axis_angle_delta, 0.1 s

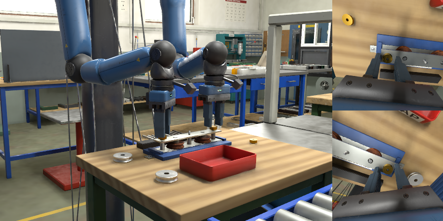R 413 -84 951, -1 0 -100, 56 -83 0, 36. L 412 123 953, 0 0 -100, -6 -100 0, 36. Base. Camera 1235 -698 1191, -78 60 -17, 61 80 0

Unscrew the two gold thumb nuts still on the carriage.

right position: 0.0 0.0 -0.8; rotation: 0.31 -0.76 0.57 0.1
left position: 0.0 0.0 -0.8; rotation: -0.20 -0.36 0.91 0.1
base: 0.0 0.0 0.0
